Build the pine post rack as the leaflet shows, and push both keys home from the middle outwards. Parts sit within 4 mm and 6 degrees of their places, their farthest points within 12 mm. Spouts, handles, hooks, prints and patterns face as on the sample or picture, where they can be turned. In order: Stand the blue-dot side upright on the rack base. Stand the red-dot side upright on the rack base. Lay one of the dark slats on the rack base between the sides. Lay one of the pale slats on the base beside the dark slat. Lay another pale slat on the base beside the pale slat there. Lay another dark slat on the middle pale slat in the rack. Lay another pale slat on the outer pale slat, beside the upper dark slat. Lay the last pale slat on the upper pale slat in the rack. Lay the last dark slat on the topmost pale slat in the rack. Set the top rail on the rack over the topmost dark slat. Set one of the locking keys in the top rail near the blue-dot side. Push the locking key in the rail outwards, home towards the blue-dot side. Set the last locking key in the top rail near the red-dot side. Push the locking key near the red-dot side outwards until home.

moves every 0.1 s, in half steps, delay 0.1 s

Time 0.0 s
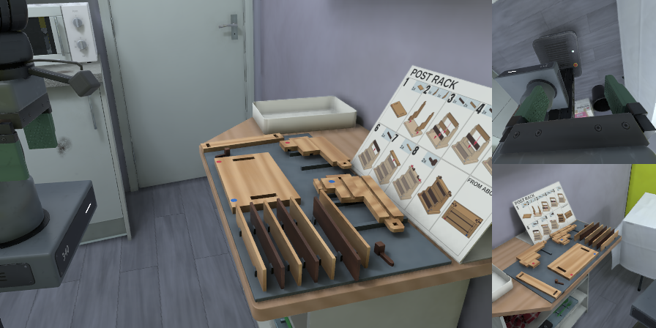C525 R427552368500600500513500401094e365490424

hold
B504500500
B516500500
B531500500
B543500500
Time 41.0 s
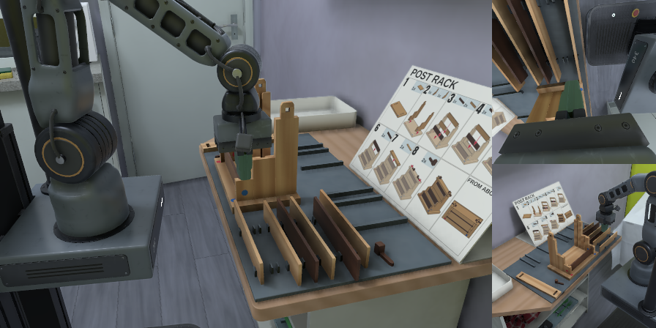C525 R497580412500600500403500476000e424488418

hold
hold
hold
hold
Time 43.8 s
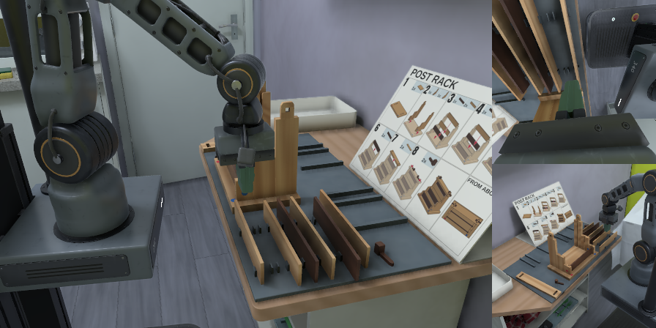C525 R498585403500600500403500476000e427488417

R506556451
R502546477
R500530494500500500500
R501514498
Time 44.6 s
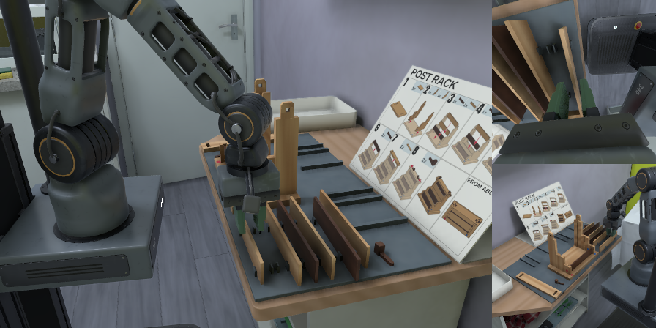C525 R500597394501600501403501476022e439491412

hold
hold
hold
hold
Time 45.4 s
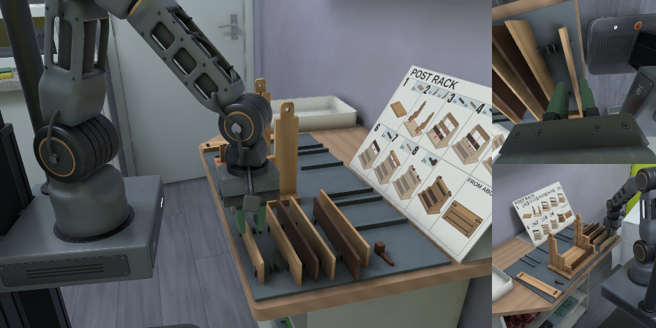C525 R500597394501600501403501476022e439491412

R500518500
R500534502
R499538502
R499534502
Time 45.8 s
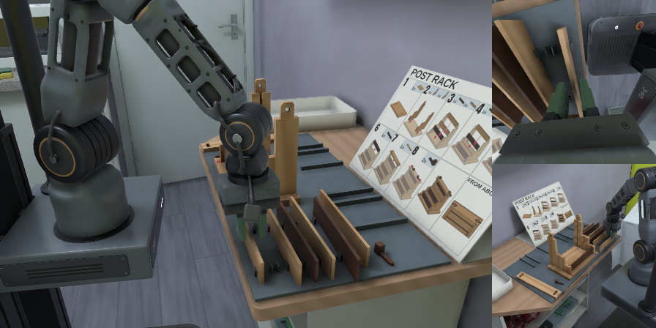C525 R500601394501600501403501476022e442492412

R500520500
R500506500
hold
hold
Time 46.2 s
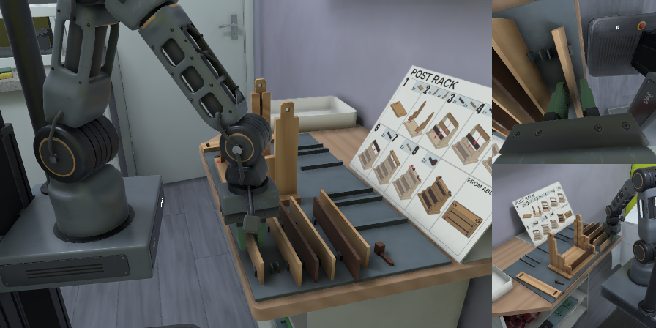C525 R499605395501600501403501476022e445493411

R502500500500500500478
hold
R500500500
hold
hold
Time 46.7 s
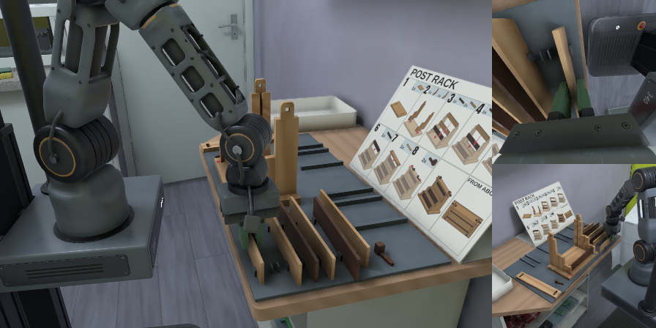C525 R500605394501600501403501476009e445493411

hold
hold
hold
R500472502
R500444506
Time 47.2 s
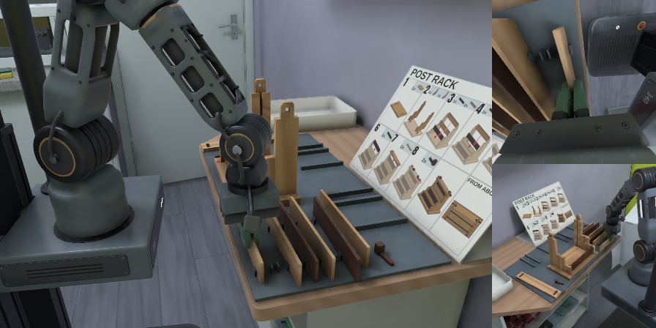C525 R500605395501600501403501476005e445493411

R496430526
R494426549
R490428567
R487438578
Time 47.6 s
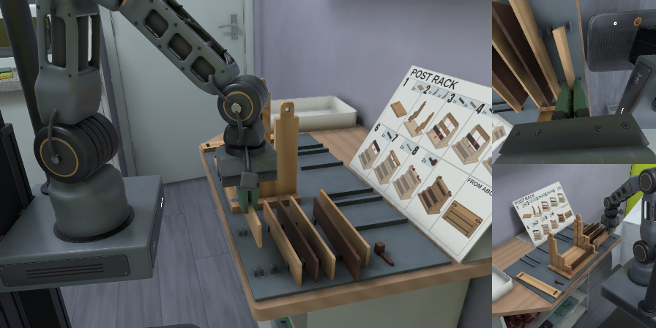C525 R499589402501600500403501476005e433489415

R484448584
R486454590
R488460592500502502500
R493464595
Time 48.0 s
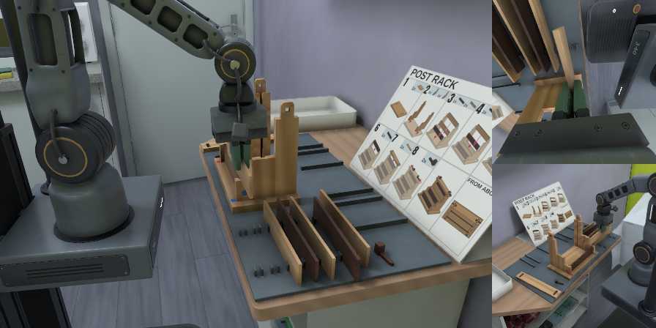C525 R495577421501600500403501476005e421488418

R498468598
R505472600
R515482599
R522490595500500500500
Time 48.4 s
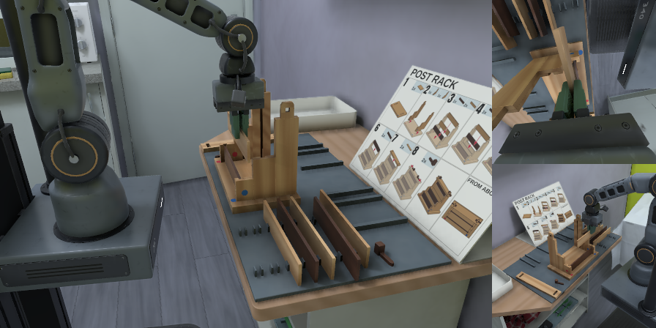C525 R495570442501600499403500476005e420488419

R530504585
R533516572
R525526543
R513526517
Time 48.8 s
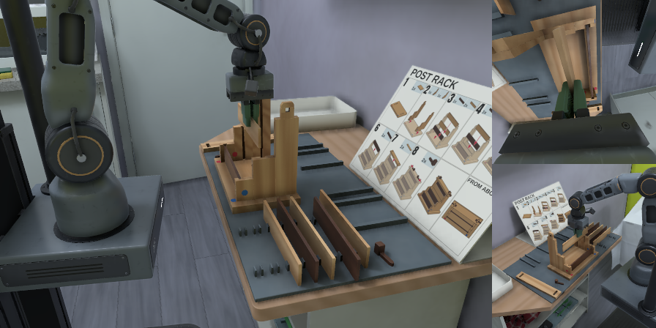C525 R501572460500600499403500476005e430489424

R503518505
R502510501
hold
hold
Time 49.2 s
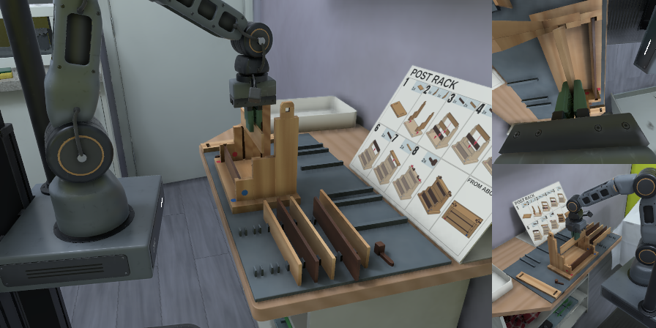C525 R502575461501600499403500476005e434490426

hold
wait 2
R500504500504502501500
R501508498507502502500
R501510498
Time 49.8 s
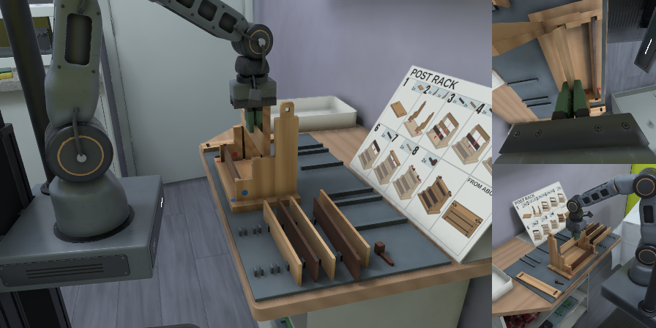C525 R502576461500600501403500477005e434490426

R500512500502500500500
hold
R500504500
hold
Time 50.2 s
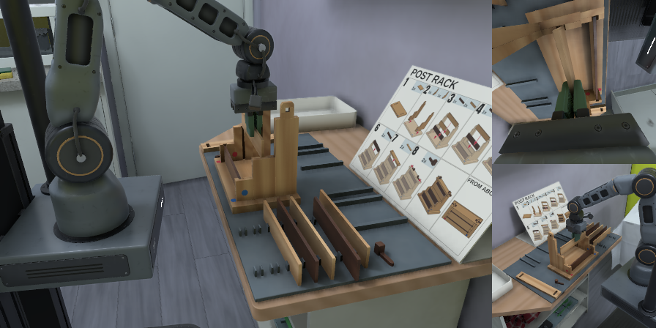C525 R502578461500600503403501477005e435490426

R500500500
R500504500
R500526500
R500552500
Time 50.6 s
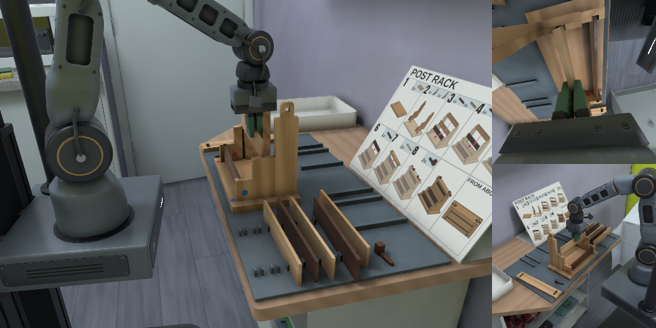C525 R502579461500600503403501477005e435490426

R500568500
R500570498
R500562498
R500552500
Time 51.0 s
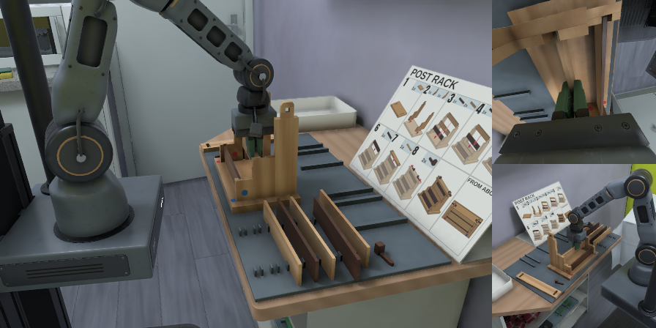C525 R502593460500600503403500477005e441492429

R500536500
R500522500
R500510500
hold
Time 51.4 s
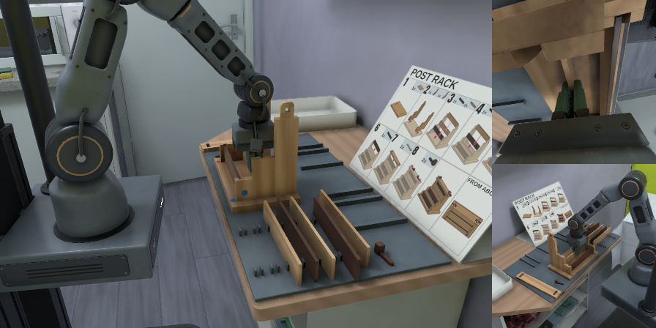C525 R502600460500600502403501477005e446494432

R500504500
hold
R500500500500500500500
hold
hold
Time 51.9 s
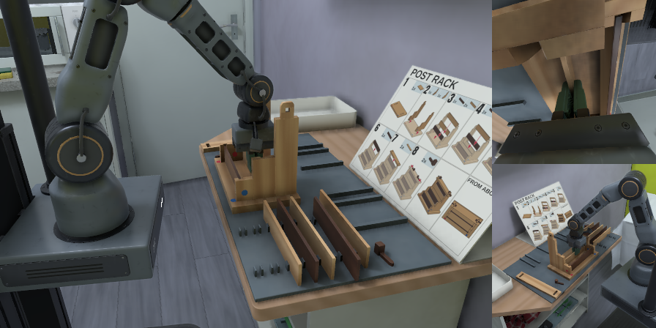C525 R502601460500600501403501477005e446494432

hold
R500502500502500501517
hold
hold
hold
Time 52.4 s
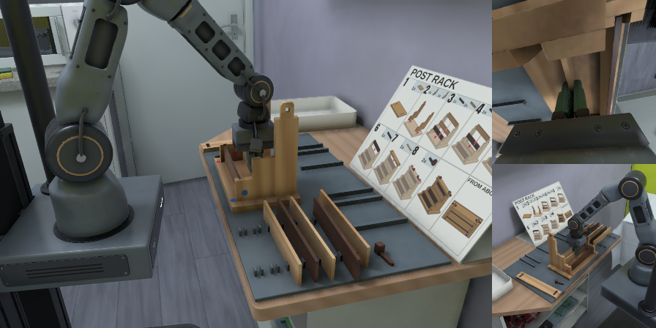C525 R502600460500600502403500477005e446494432

hold
hold
hold
R500500500
hold
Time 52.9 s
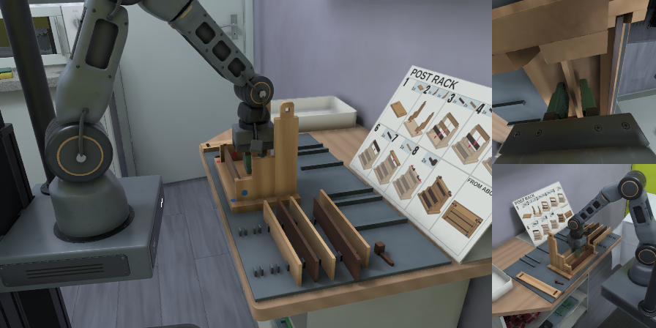C525 R502601460500600502403500477022e447494432

hold
R500474500
R498446499
R486432487
R477428475
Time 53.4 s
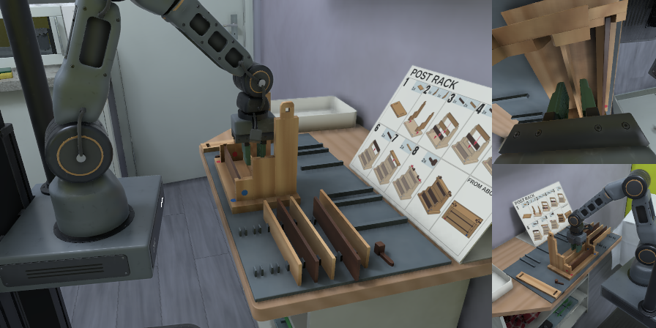C525 R502593460500600503403500477022e443493430

R461434452
R450450432498500500500
R448466418
R454478410
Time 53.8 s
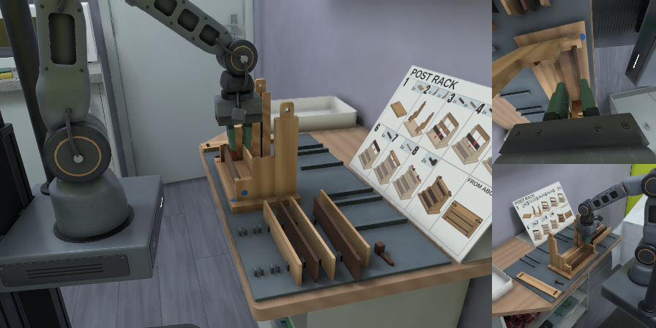C525 R493580448500600502403501477022e427488422

R465490402498498500500
R478500398
R498508395
R515516397
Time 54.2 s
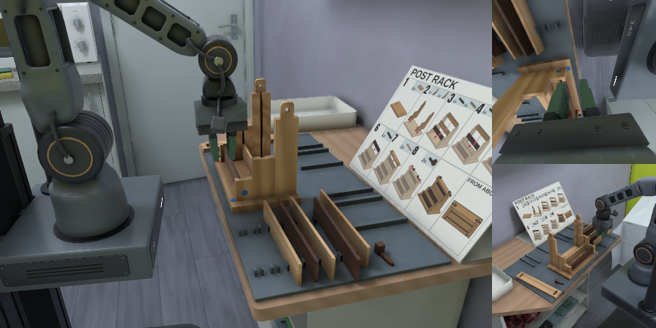C525 R486578426500600502403501476022e413488418

R535524404
R552528412496500499500
R564534420
R573536430
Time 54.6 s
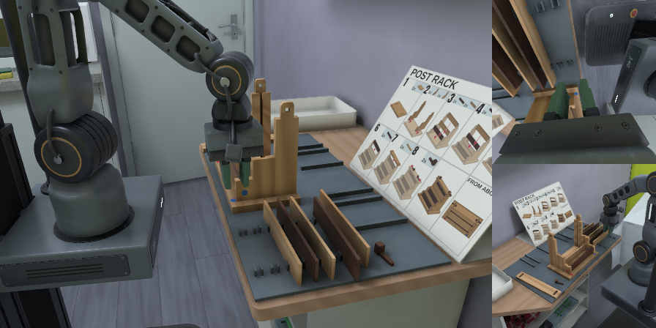C525 R495583406500600501403501477022e422488418

R580540442
R579546453
R558546469498498499500
R533542483
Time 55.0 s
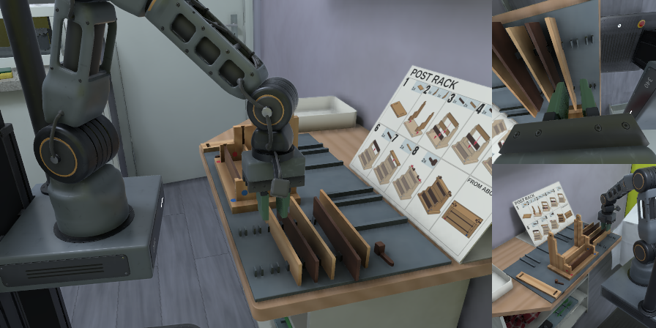C525 R511592395500600501403500476022e443492412

R517528494
R508512498
R502504500
hold
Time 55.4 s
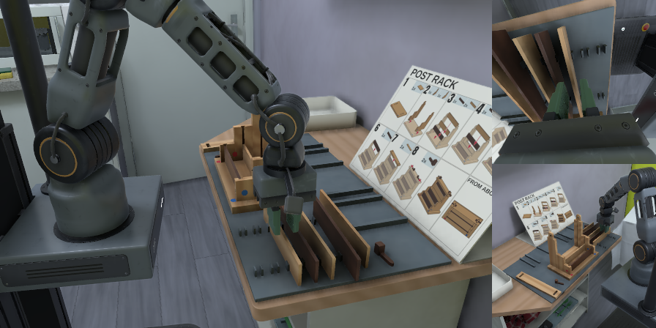C525 R515597393501600500403500476022e450495410

hold
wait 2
R500516500
R500534502
R502538501
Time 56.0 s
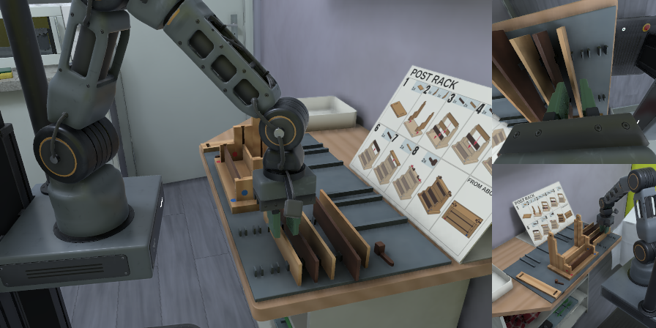C525 R514600393501600500403501476022e451495410

R500532500
R500518500
hold
R500498500500500500500
